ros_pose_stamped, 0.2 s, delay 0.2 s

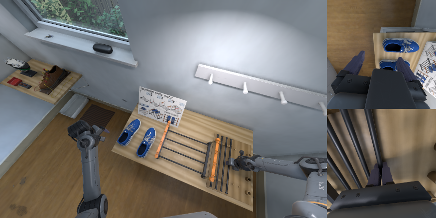R 164 -533 805, 0 0 -100, -46 -89 0, 11. L 420 379 1070, 0 0 -100, 78 -62 0, 94. Base. Camera 222 -7 1791, 45 -5 -89, -12 -99 0
right_pose: {position: {x: 0.1641, y: -0.5328, z: 0.8046}, orientation: {x: 0.972, y: -0.235, z: 0.001, w: 0.001}}
right_gripper: {position: 0.0109}
left_pose: {position: {x: 0.4197, y: 0.3794, z: 1.0697}, orientation: {x: -0.900, y: -0.436, z: -0.001, w: 0.000}}
left_gripper: {position: 0.0940}
base: {forward: 0.0000, left: 0.0000, turn_left: 0.000}

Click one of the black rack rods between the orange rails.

right_pose: {position: {x: 0.1640, y: -0.5326, z: 0.8320}, orientation: {x: 0.972, y: -0.235, z: 0.001, w: 0.002}}
right_gripper: {position: 0.0000}
base: {forward: -0.0001, left: 0.0001, turn_left: 0.000}
